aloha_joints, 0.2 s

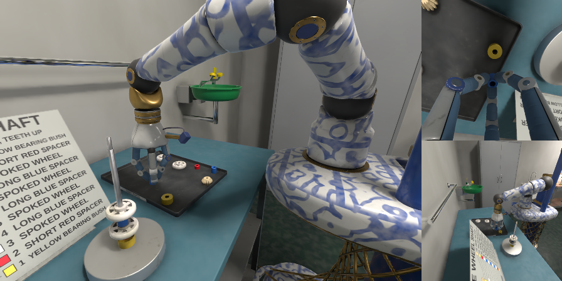R joints -75 62 -70 96 63 69 -86, 483 259 73, 1 1 -100, 26 97 1, 11, tips 0 -12 146, 12 6 146, -13 8 146. Torso joints 536. Base. Camera 147 603 338, 41 -85 -34, -90 -44 1
[-1.309, 1.088, -1.224, 1.676, 1.104, 1.211, -1.505, 0.08, 0.000, -0.012, 0.146, 0.012, 0.006, 0.146, -0.013, 0.008, 0.146, 0.536, 0.000, 0.000, 0.000]

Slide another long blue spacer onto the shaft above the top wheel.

[-1.437, 0.997, -1.311, 1.769, 1.128, 1.160, -1.500, 0.00, 0.000, 0.002, 0.138, -0.007, -0.004, 0.133, 0.006, -0.004, 0.134, 0.534, 0.000, 0.000, 0.000]
